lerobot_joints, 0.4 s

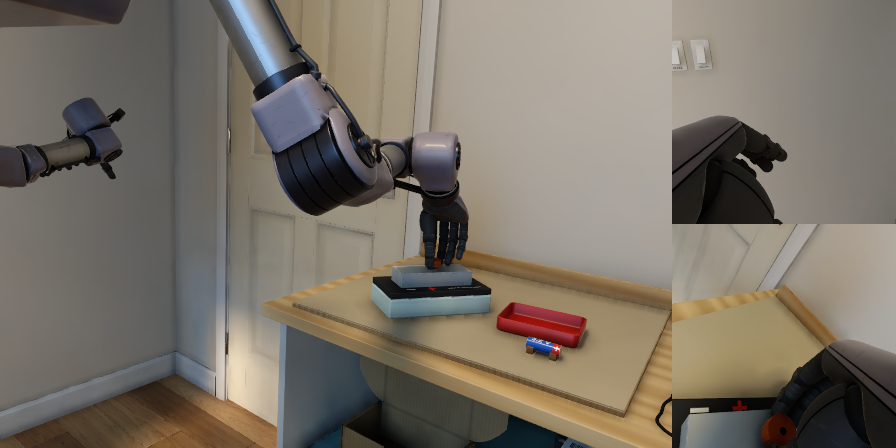R joints -1 31 96 27 -58 4, 477 -446 903, -2 -1 -100, 100 -1 -2, 21, tips 15 29 124, 22 65 125, 5 65 125, -12 59 122, -31 60 110. L joints 1 3 98 -48 -64 102, 517 407 1004, 61 14 -78, -8 -97 -24, 96, tips 15 12 123, 26 -105 124, 5 -106 125, -16 -106 122, -40 -102 103. Torso joints 655. Base. Camera -479 -624 1151, 91 36 -20, 37 -93 5
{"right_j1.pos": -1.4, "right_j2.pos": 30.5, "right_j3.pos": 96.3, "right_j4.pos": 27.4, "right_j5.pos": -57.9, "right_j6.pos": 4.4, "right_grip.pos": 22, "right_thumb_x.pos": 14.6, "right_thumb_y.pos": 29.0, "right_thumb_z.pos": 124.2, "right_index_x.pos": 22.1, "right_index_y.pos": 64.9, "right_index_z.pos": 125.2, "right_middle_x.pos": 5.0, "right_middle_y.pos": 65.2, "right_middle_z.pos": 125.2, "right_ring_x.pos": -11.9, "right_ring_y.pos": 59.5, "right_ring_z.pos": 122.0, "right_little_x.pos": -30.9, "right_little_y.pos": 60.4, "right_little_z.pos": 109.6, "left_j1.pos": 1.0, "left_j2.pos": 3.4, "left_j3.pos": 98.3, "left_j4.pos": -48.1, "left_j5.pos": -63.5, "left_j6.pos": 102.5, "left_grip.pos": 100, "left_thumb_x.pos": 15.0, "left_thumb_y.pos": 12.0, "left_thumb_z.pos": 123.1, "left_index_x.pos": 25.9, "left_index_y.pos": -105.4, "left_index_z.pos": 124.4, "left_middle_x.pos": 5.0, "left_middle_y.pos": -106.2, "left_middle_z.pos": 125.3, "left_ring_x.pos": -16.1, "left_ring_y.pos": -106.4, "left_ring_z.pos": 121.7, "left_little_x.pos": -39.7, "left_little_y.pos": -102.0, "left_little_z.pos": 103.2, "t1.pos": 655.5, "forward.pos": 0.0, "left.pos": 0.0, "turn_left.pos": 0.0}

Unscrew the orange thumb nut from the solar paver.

{"right_j1.pos": 11.3, "right_j2.pos": 37.8, "right_j3.pos": 80.2, "right_j4.pos": 68.5, "right_j5.pos": -74.5, "right_j6.pos": -61.5, "right_grip.pos": 7, "right_thumb_x.pos": 16.4, "right_thumb_y.pos": 46.0, "right_thumb_z.pos": 118.5, "right_index_x.pos": 21.1, "right_index_y.pos": 55.6, "right_index_z.pos": 122.6, "right_middle_x.pos": 5.0, "right_middle_y.pos": 59.0, "right_middle_z.pos": 123.2, "right_ring_x.pos": -12.0, "right_ring_y.pos": 59.4, "right_ring_z.pos": 122.0, "right_little_x.pos": -30.9, "right_little_y.pos": 61.1, "right_little_z.pos": 109.7, "left_j1.pos": 1.0, "left_j2.pos": 3.4, "left_j3.pos": 98.3, "left_j4.pos": -48.1, "left_j5.pos": -63.5, "left_j6.pos": 102.5, "left_grip.pos": 100, "left_thumb_x.pos": 15.0, "left_thumb_y.pos": 11.9, "left_thumb_z.pos": 123.1, "left_index_x.pos": 25.9, "left_index_y.pos": -105.4, "left_index_z.pos": 124.4, "left_middle_x.pos": 5.0, "left_middle_y.pos": -106.2, "left_middle_z.pos": 125.3, "left_ring_x.pos": -16.1, "left_ring_y.pos": -106.4, "left_ring_z.pos": 121.7, "left_little_x.pos": -39.7, "left_little_y.pos": -102.0, "left_little_z.pos": 103.2, "t1.pos": 655.4, "forward.pos": 0.0, "left.pos": 0.1, "turn_left.pos": 0.0}
